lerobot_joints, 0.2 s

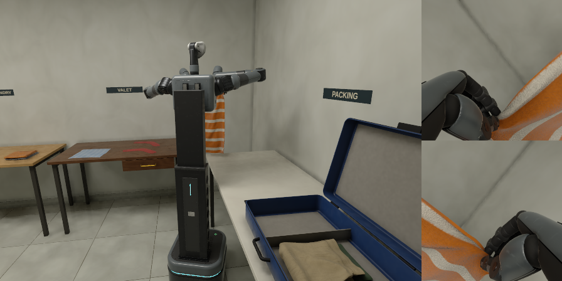R joints 82 76 -65 140 58 -95 98, 522 -138 612, 15 -6 -99, 95 -28 16, 0, tips 22 43 121, 25 61 126, 6 57 124, -13 51 121. L joints 53 61 -33 119 58 -76 37, 617 134 606, 15 -5 -99, -91 39 -15, 0, tips 17 -45 120, 25 -59 125, 6 -60 126, -13 -52 121. Torso joints 935. Base. Camera -1608 -399 723, 95 17 -25, 17 -99 -2
{"right_j1.pos": 82.1, "right_j2.pos": 75.9, "right_j3.pos": -65.3, "right_j4.pos": 140.2, "right_j5.pos": 57.8, "right_j6.pos": -95.2, "right_j7.pos": 97.7, "right_grip.pos": 0, "right_thumb_x.pos": 21.9, "right_thumb_y.pos": 42.6, "right_thumb_z.pos": 121.4, "right_index_x.pos": 24.7, "right_index_y.pos": 60.8, "right_index_z.pos": 125.7, "right_middle_x.pos": 5.6, "right_middle_y.pos": 56.5, "right_middle_z.pos": 124.3, "right_ring_x.pos": -12.9, "right_ring_y.pos": 51.2, "right_ring_z.pos": 121.1, "left_j1.pos": 52.5, "left_j2.pos": 60.6, "left_j3.pos": -32.8, "left_j4.pos": 119.2, "left_j5.pos": 58.2, "left_j6.pos": -75.7, "left_j7.pos": 37.4, "left_grip.pos": 0, "left_thumb_x.pos": 16.8, "left_thumb_y.pos": -45.3, "left_thumb_z.pos": 120.2, "left_index_x.pos": 24.6, "left_index_y.pos": -58.9, "left_index_z.pos": 124.8, "left_middle_x.pos": 5.6, "left_middle_y.pos": -60.1, "left_middle_z.pos": 125.8, "left_ring_x.pos": -13.0, "left_ring_y.pos": -51.5, "left_ring_z.pos": 120.9, "t1.pos": 935.2, "forward.pos": 0.0, "left.pos": 0.0, "turn_left.pos": 0.0}

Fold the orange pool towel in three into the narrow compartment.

{"right_j1.pos": 82.3, "right_j2.pos": 76.7, "right_j3.pos": -64.6, "right_j4.pos": 142.1, "right_j5.pos": 58.4, "right_j6.pos": -95.9, "right_j7.pos": 98.6, "right_grip.pos": 0, "right_thumb_x.pos": 21.8, "right_thumb_y.pos": 71.1, "right_thumb_z.pos": 106.1, "right_index_x.pos": 22.7, "right_index_y.pos": 35.6, "right_index_z.pos": 114.6, "right_middle_x.pos": 5.6, "right_middle_y.pos": 46.2, "right_middle_z.pos": 118.7, "right_ring_x.pos": -13.0, "right_ring_y.pos": 51.1, "right_ring_z.pos": 121.1, "left_j1.pos": 51.8, "left_j2.pos": 61.7, "left_j3.pos": -31.8, "left_j4.pos": 121.2, "left_j5.pos": 58.5, "left_j6.pos": -76.1, "left_j7.pos": 38.2, "left_grip.pos": 0, "left_thumb_x.pos": 21.6, "left_thumb_y.pos": -70.6, "left_thumb_z.pos": 106.3, "left_index_x.pos": 22.6, "left_index_y.pos": -37.7, "left_index_z.pos": 114.9, "left_middle_x.pos": 5.6, "left_middle_y.pos": -46.0, "left_middle_z.pos": 119.2, "left_ring_x.pos": -13.1, "left_ring_y.pos": -51.4, "left_ring_z.pos": 120.9, "t1.pos": 935.3, "forward.pos": -35.5, "left.pos": 0.0, "turn_left.pos": -0.1}
